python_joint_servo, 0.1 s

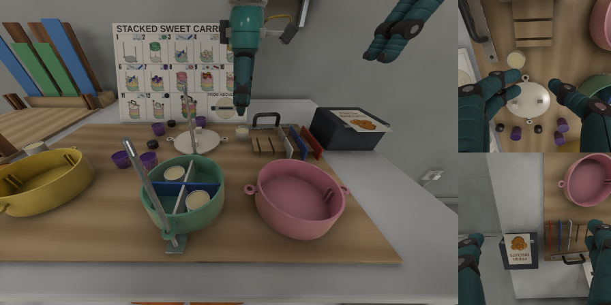R joints 100 79 -80 115 106 -87 -33, 404 -249 224, 0 0 -100, 0 100 0, 126, tips 0 -75 146, 12 74 147, -12 74 147. L joints 96 22 -76 64 -89 88 -123, 515 -26 121, -1 1 -100, -100 9 1, 34, tips 0 26 146, 12 -25 147, -12 -25 147. Torso joints 483. Base. Head 0 37. Camera 195 0 232, 80 0 -60, 0 -100 0
right.servo_j([1.750, 1.376, -1.389, 2.010, 1.844, -1.513, -0.573])
right.gripper.move(0.126)
right.move_thumb(0.000, -0.075, 0.146)
right.move_index(0.012, 0.074, 0.147)
right.move_middle(-0.012, 0.074, 0.147)
left.servo_j([1.682, 0.378, -1.329, 1.126, -1.553, 1.527, -2.144])
left.gripper.move(0.034)
left.move_thumb(0.000, 0.026, 0.146)
left.move_index(0.012, -0.025, 0.147)
left.move_middle(-0.012, -0.025, 0.147)
torso.move(0.483)
base.move(0.000, 0.000, 0.000)
head.move(-0.001, 0.649)

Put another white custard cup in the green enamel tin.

left.servo_j([1.666, 0.288, -1.348, 0.930, -1.577, 1.485, -2.115])
left.move_thumb(0.000, 0.025, 0.146)
